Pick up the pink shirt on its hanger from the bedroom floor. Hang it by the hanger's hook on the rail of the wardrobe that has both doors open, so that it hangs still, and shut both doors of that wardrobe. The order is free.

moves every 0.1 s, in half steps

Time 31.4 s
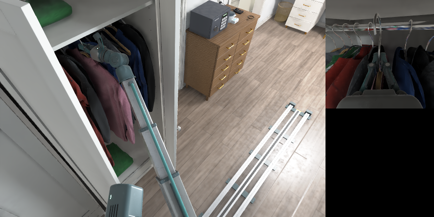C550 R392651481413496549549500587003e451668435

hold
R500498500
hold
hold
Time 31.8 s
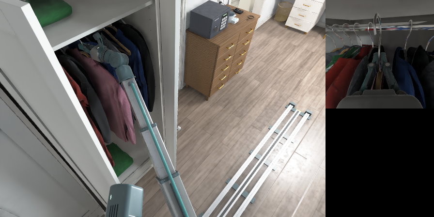C550 R392651481413496549549500587003e451668435

R488510512500502500500
R474522526500506500500
R461534543500510500500
R453540553500512500500
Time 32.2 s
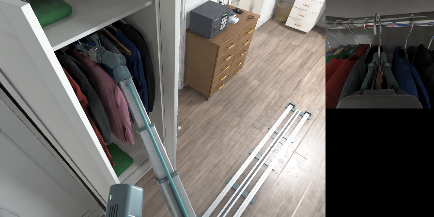C550 R388655486415496552552500585003e447670437

R453538553500512500500
R451536551500510500500
R451530549500508500500
R453522549
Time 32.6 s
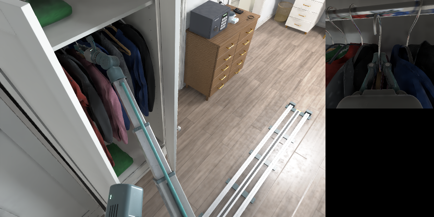C550 R380661495418496556557500582003e438676443

R455516547
R455512545
R455506543
R455500543
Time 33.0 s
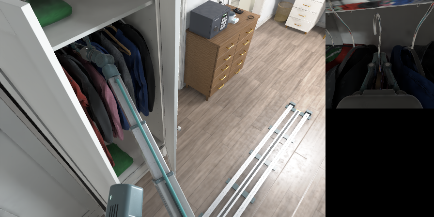C550 R372663502418496557557500582003e431677450

R457492543
R459484541
R462474537
R464464534
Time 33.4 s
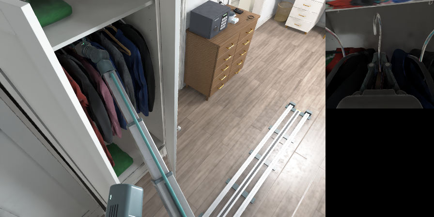C550 R365661509418497557557500582003e424675457

R470456528502500502500
R478450522504500504500
R484452512506500506500
R490456508506500508500
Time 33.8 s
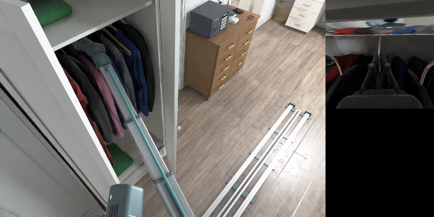C550 R361653513418496557557500582003e420669462

R498462500
R504464496504502508500
R510470490
R514476486
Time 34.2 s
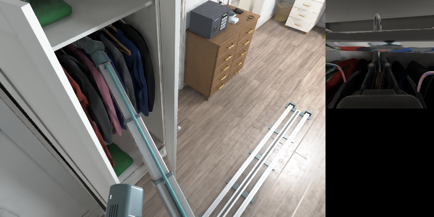C550 R362648512418492557557500582003e419665461

R518482480502500502500
R522488478
R522494478
R522500480
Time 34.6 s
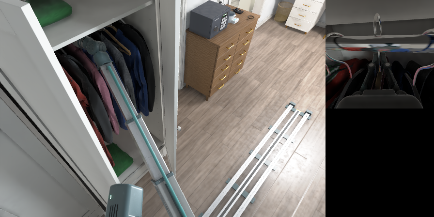C550 R365646509418491557557500582003e422664458

R522508480
R520514482
R516520484
R512522488
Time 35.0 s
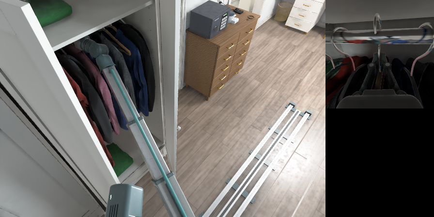C550 R368649506418491557557500582003e425666455

R510524492500500498500
R508524494498500498500
R506520494498500496500
R504514496
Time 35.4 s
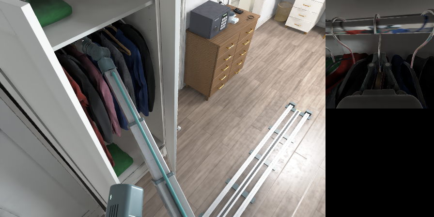C550 R370653504418493557557500582003e427670454

R502508498498500496500
hold
hold
hold
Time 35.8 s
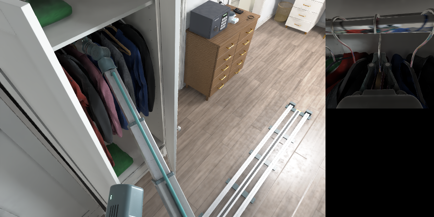C550 R370653504418494557557500582003e427669453

R498506500500500500517
R502504498
R514502490
R532500478
